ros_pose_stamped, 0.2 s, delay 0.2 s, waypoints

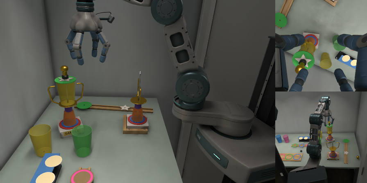R 554 -258 351, 0 0 -100, 50 87 0, 93, tips 0 -56 157, 56 0 157, 0 56 157, -56 0 157. Base. Camera 603 501 553, -29 -86 -41, -95 29 5
pose: {position: {x: 0.5542, y: -0.2580, z: 0.3507}, orientation: {x: -0.258, y: -0.966, z: 0.001, w: 0.001}}
gripper: {position: 0.0926}
thumb: {thumb_x: 0.0000, thumb_y: -0.0559, thumb_z: 0.1575}
index: {index_x: 0.0556, index_y: 0.0000, index_z: 0.1574}
middle: {middle_x: 0.0000, middle_y: 0.0558, middle_z: 0.1574}
ring: {ring_x: -0.0556, ring_y: 0.0000, ring_z: 0.1575}
base: {forward: 0.0000, left: 0.0000, turn_left: 0.000}

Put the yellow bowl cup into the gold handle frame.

pose: {position: {x: 0.5528, y: -0.2584, z: 0.3519}, orientation: {x: -0.256, y: -0.967, z: -0.002, w: 0.003}}
gripper: {position: 0.0921}
thumb: {thumb_x: 0.0000, thumb_y: -0.0556, thumb_z: 0.1575}
index: {index_x: 0.0556, index_y: 0.0000, index_z: 0.1582}
middle: {middle_x: 0.0000, middle_y: 0.0554, middle_z: 0.1574}
ring: {ring_x: -0.0560, ring_y: 0.0000, ring_z: 0.1577}
base: {forward: 0.0272, left: 0.0001, turn_left: 0.007}
